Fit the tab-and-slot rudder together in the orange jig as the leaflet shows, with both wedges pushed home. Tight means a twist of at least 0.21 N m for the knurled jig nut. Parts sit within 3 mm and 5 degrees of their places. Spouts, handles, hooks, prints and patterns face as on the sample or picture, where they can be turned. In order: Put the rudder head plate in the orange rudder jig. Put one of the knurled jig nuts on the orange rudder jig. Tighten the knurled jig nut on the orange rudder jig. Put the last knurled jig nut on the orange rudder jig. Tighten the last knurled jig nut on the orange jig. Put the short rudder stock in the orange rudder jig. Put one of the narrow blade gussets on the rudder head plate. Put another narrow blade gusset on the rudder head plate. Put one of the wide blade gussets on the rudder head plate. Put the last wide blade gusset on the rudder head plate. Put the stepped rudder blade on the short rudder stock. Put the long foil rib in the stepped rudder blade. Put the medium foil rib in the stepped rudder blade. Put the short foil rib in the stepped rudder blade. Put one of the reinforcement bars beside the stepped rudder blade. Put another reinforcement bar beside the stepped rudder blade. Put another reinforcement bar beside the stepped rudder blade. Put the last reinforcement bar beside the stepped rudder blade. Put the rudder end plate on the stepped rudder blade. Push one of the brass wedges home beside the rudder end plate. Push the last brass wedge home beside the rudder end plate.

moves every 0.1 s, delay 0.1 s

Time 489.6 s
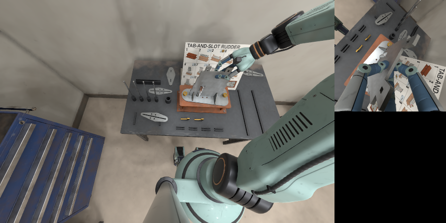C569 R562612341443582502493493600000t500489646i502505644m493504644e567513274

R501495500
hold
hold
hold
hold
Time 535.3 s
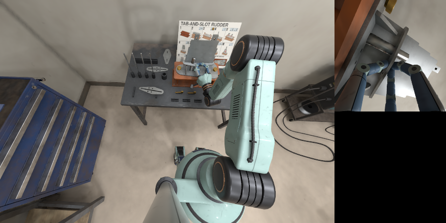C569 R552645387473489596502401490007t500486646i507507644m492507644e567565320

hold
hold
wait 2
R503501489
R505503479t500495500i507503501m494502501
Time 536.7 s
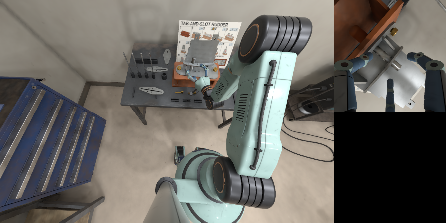C569 R543647374468519593475404511086t500448647i544526647m456525647e562547312

R471498496489491482500
R471498496489491482500
R471498496490491482500
R471498497491490482500
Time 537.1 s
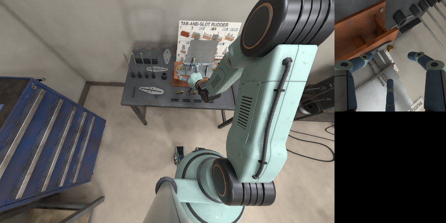C569 R530647372465543583448417521089t500448647i545526647m455526647e553534303

R471499497491489483500
R471501497490489483500
R473505497490489484500
R473508497489489484500
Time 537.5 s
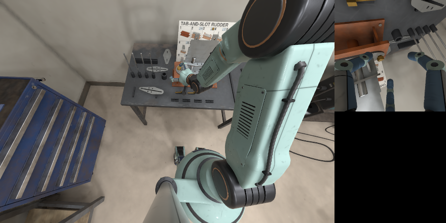C569 R518647370467562571425437521089t500448647i546526647m455526647e546527295

R474511497489489484500
R474513497489489485500
R475514498488489485500
R474514498488488486500
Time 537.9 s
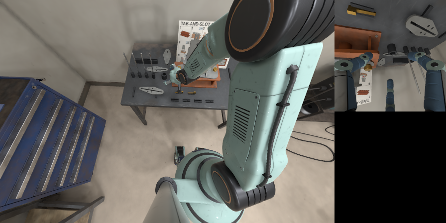C569 R506652369473579555410459515089t500448647i546526647m455526647e539527294

R474515497488488486500
R475515497488488486500
R474514497488489487500
R474514497487489488500
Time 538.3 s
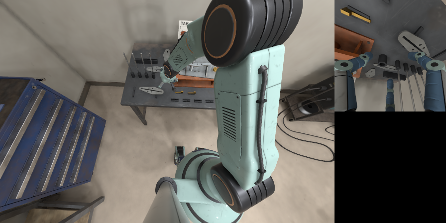C569 R496659367484592536402482503089t500448647i546526647m455526647e530532297

R474515497487488488500
R474515497487488489500
R476514498488490490500
R478513498489491491500
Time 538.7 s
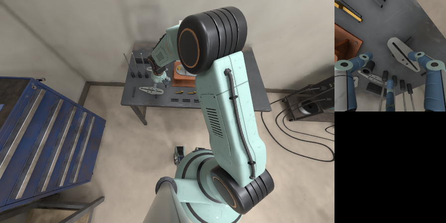C569 R485665365497599516401499487089t500448647i546526647m455526647e520543302

R482513498491492493500
R486513499493494496500
R492515499496497498500
R497516500
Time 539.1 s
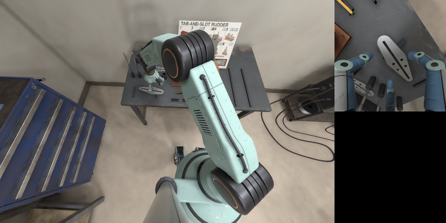C569 R477671364507600502403507475089t500448647i546526647m455526647e512555306

R499511500
hold
R501500500500500500500
hold
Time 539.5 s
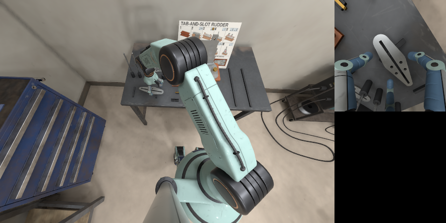C569 R476675364508600501404508474089t500448647i546526647m455526647e511559307

R500501500
R499509501
R499516502499500499500
R500517501
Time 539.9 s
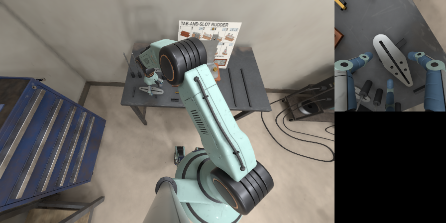C569 R476677364508600501404508474089t500448647i546526647m455526647e510561308

R500515500
R500508500
hold
R501502500
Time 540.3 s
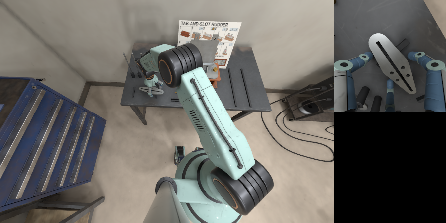C569 R476682365508600500404508474088t500448647i546526647m455526647e509565309

Rm499501500
Rt500506500i495497500m505497500
Rt500512500i490494500m510494500
Rt500512500i490494500
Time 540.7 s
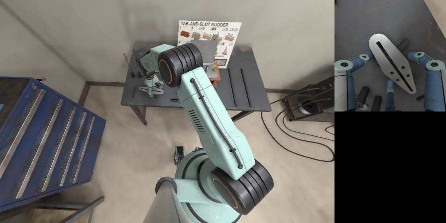C569 R476682365508600500404508474088t500448647i545526647m456526646e510565309

Rt500512500i498499500m510494500
Rt500502499i496498499m503498500
Rt500507498i488493497m509495498
Rt500510497i479487495m516492496
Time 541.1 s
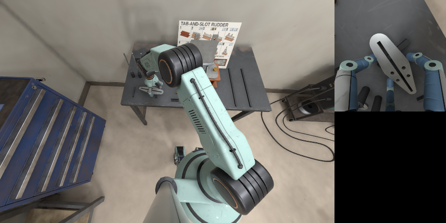C569 R476683365508600500404508474073t500459647i542524647m462522647e510565309

Rt500513497i478487495m518491496
Rm518494496
Ri478487495m517496497
Ri480488496m517498497
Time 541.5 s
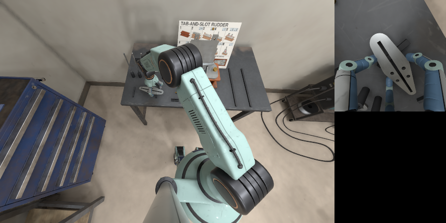C569 R476683365508600500404508474068t500461646i541523646m464518646e510565309

Rm517499497
hold
R500500500t500511497i476485494m519499496
R499494500i475484493m520498496
R499488499t500511497i476485494
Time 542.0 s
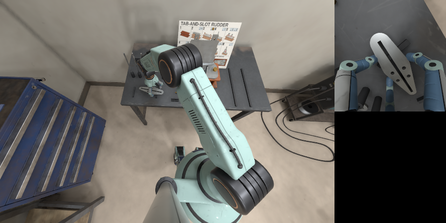C569 R476683365509600500404508474068t500462646i541523647m465519646e510565309

R499484499i476486494m520498495
R500485500
R500490501
hold
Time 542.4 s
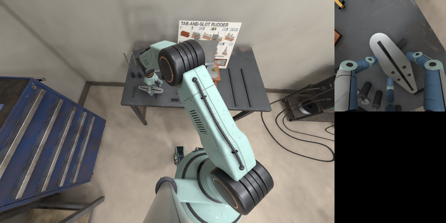C569 R476677364509600500404508474068t500462646i543523647m466520646e510562308

Ri475487494m519498495
hold
R500499499
R498499498500503500500
R496499496500507500500
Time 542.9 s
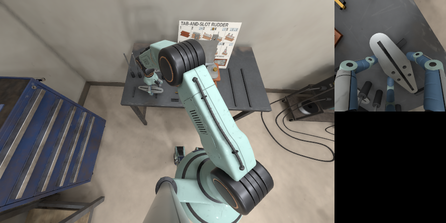C569 R476677364509600500404509475068t500462646i543523647m467520646e510561308

R494499493501513501500t501509498i474487494m519499495
R493498490502518501500
R491498488502522501500
R489499486502525501500
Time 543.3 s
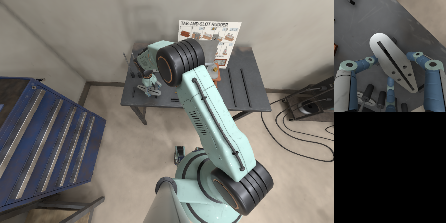C569 R473677361508600500400508497068t500463646i543523647m467521646e509560306

R488499486502526501500
R489498486502526502500t501508498i473488493m518499495
R489498486502526502500
R489498485501527502500
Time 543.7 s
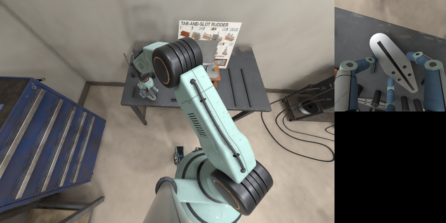C569 R468677355506600501407506535068t500463646i543523647m467521646e507557304

R488498486501527501500
R488498486502527501500
R488499486502526502500
R489499485501526502500
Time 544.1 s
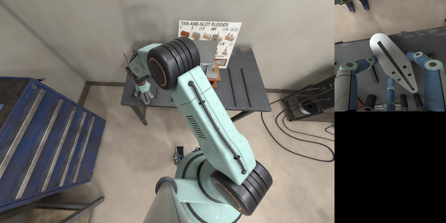C569 R463676349505600501428503569068t500463646i543523647m467521646e504555301

R489498485501527502500
R489498486501527502500
R488498486501526502500t501508498i472489493m518498495
R489498486501526501500
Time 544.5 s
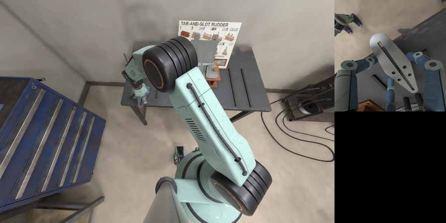C569 R458676342502600501461500592068t500463646i543523647m467521646e502553298

R489498486501526501500
R488499486501526502500t501507498
R489499487501525502500t501507498
R491499488501522501500t501507498
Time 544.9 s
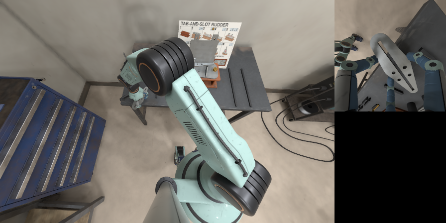C569 R453676336501600502499498600068t500463645i543524647m467521646e500552295

R493500491500517501500t501507498
R494502493500513501500t501507498
R497506496501508501500t501507499
R499509498t501507499
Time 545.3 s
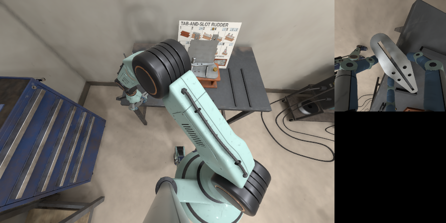C569 R450677332500600502523498597068t500463645i543524647m467521646e498552293

R500506499t501507499
R500502500500500500500t501507498i473489493
Rt501507498
Rt501507498
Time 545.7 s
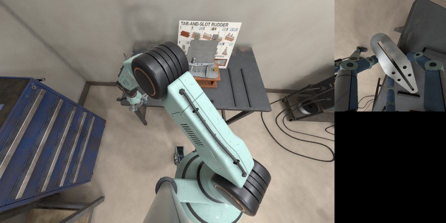C569 R450680332500600502525498597068t500463646i543524647m467521646e497553294

Rt501507498
R500502501t501507498
R500506501t501506498
R501505500t501506499i472489493
Rt501506499
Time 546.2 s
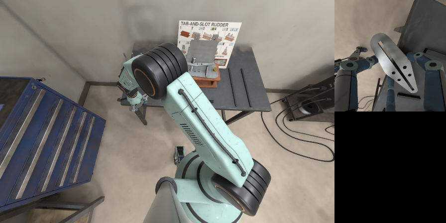C569 R450682332500600502525498597068t500463645i543525647m466521646e497554294

Rt501507499
R500499500t501507498
Rt501507498
R500501500501501500500t501506498
R500503500t501506499
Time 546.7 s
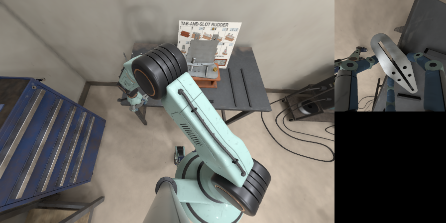C569 R450682332500600503525497597068t500464646i542525647m466521646e497555294

R500505500t501506499
R500505500t501506499
R500499500t501506498
Rt501507498
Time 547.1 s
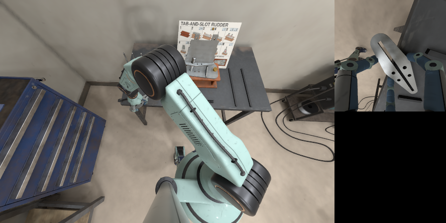C569 R450683333500600503525497597068t500463646i542525647m466521646e496556295

Rt501507498
Rt501506498
Rt501506499
Rt501506499
Rt501506499i474489494m517496496
R500500500t500503499i487495498m509499498
Rt500500499i501500500m500501500
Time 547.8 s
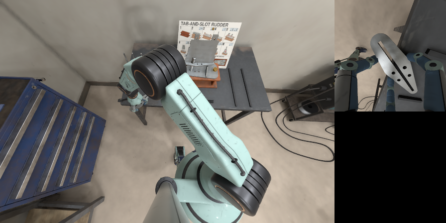C569 R450683332500600503526497597068t500463646i542525647m466521646e496556294

Rt500498500i502501500m498502500
Rt500496500i503502500m496503500
Rt500488501i507504500m490506501
Rt500488501m491504501
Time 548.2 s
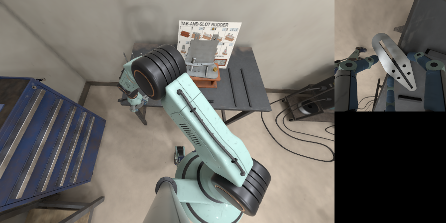C569 R450683333500600503525497597072t500461646i545526647m464522646e496556294

Ri503501500
Ri497498500m495501500
Ri495497500
Rt500499500m497501500
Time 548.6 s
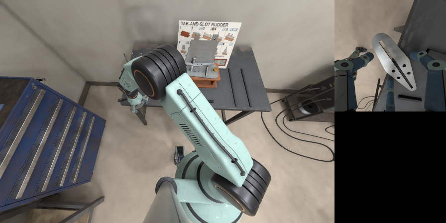C569 R450683333500600503525497597089t500450647i549528647m456525647e496556294

hold
hold
R502500499
R503500497
R503500497
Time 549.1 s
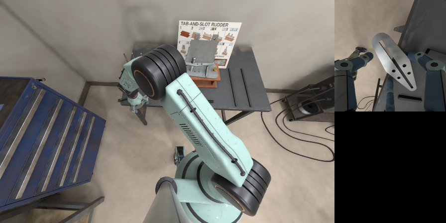C569 R450683332500600503525497597088t500449647i545526647m454526646e496555294

R503500497i498499500m501500500
hold
Ri497499500
hold
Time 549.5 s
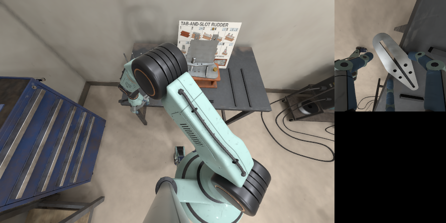C569 R451683331500600503525497597089t500449647i546526647m454526647e496554294

Ri497499499
hold
Ri497499499
R500498500i497499500
R501490500
R501482499500500501500t500506500i498499500m505497500
R501484498500500504500t500512500i501500500m510494500
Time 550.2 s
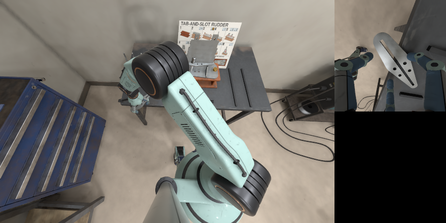C569 R451680331500600503526497597087t500449647i543525646m455526647e497553294

R502492496501500507500t500512500m510494500
R503497495503500511500t500512500m510494500
R504500494505501513500t500512500m510494500
R504501493506501513500t500512500m510494500
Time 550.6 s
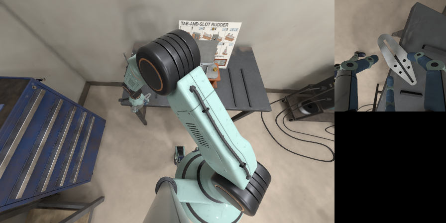C569 R452677329487599506526497597069t500463647i544525646m466520647e501546292

R504500492507501512500t500512500m511494500
R504500492509501511500t500512500m511494500
R504501492510501510500t500508500m511494500
R503501492511500508500t500505500m505497500
